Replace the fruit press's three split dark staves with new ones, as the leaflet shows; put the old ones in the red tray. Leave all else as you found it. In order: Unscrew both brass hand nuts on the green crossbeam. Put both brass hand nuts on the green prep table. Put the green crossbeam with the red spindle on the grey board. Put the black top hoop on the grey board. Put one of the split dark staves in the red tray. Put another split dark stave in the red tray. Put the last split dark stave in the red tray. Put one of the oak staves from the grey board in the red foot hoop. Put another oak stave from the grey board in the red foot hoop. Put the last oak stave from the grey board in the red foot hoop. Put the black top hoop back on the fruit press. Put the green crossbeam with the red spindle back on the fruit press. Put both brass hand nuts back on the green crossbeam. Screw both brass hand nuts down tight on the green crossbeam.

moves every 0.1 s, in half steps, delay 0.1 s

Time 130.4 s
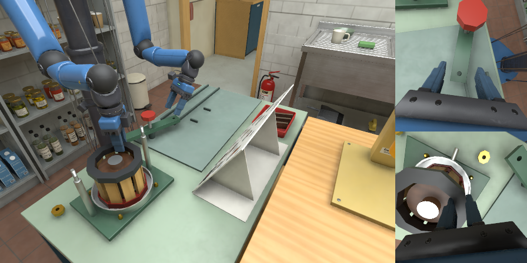C537 R441617390500600500501500600022e381568442 L474627461456584468441500581060e438582531

R501508497500502500518 L448500463
R499506498 L439506459498502501500
L442516460
L454530469
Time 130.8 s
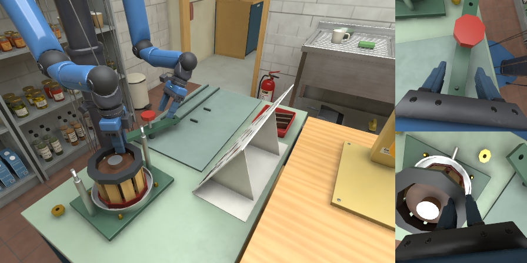C537 R442618389500600500502500600022e381568442 L465628455456584468441500581060e436582532

R500500500500500500500 L472536480
L487524489
R500496500 L496506498
R495472503
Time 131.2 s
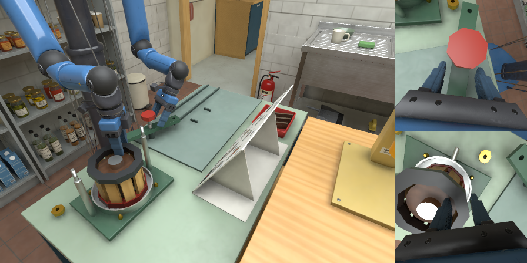C537 R441618389500600500502500600040e381568442 L458634450456584468442500581060e435582532

R486450504
R458454511497498499500
R429472517495498499500
R410488520492500495500
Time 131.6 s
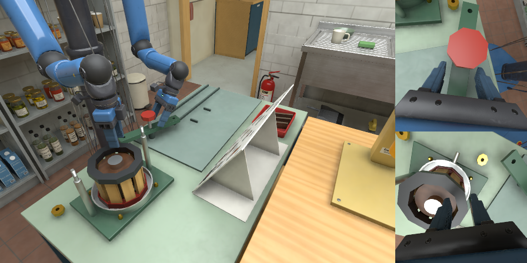C537 R437610391501600499501501600040e378570443 L458634450456584468441500581060e435582532

R401498521494500494500
R398506520496500498500
R402512518
R419514515500500500500
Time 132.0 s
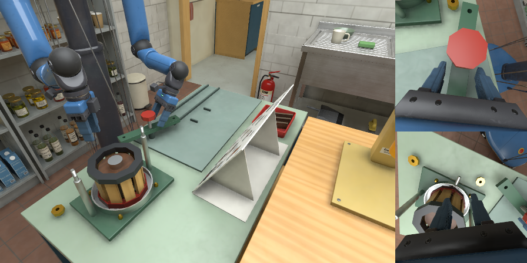C537 R416609395505600494501506600040e363578454 L458634450456584468441500581060e435582532

R440510512
R469506507
hold
R500500500
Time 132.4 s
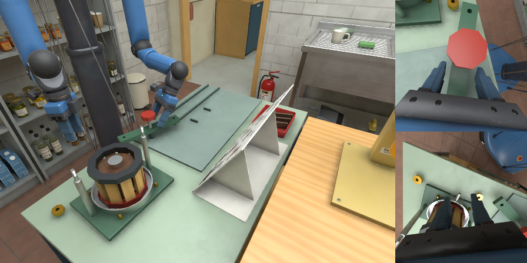C537 R403611398505600494501506600040e354581461 L458634450456584468441500581060e435582532

hold
L500502500
L492510495
L488518491
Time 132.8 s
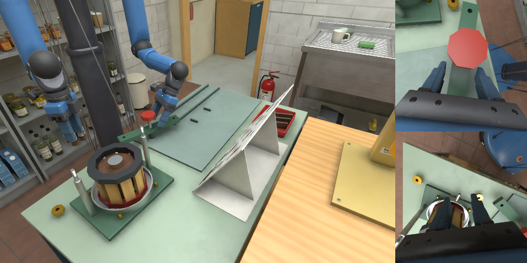C537 R403611398505600494501506600040e354581460 L458634450456584468441500581060e435582532

L487522489
L489522490
L494512494499500498500
hold
